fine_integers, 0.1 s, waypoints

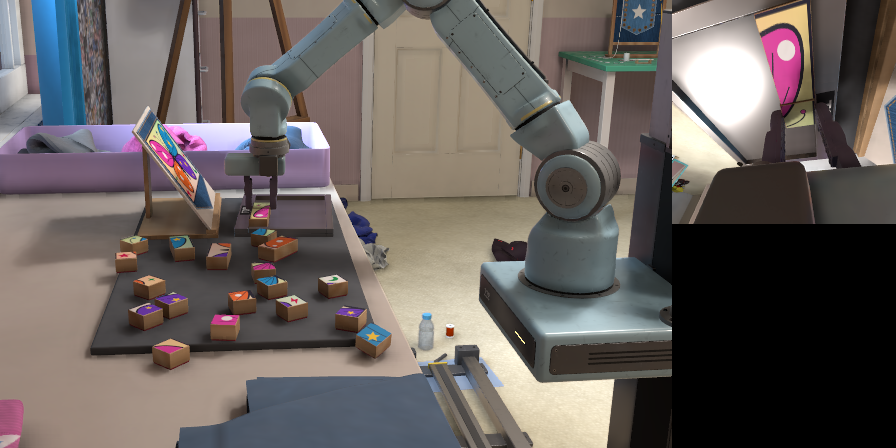R 552 -193 46, 0 -1 -100, 100 -10 0, 31. Camera 625 1346 482, -12 -95 -30, -99 12 1
55175,-19260,4581,23243,21057,-86,3101

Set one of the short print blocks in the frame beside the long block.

55189,-19271,4619,23250,21017,-142,4110
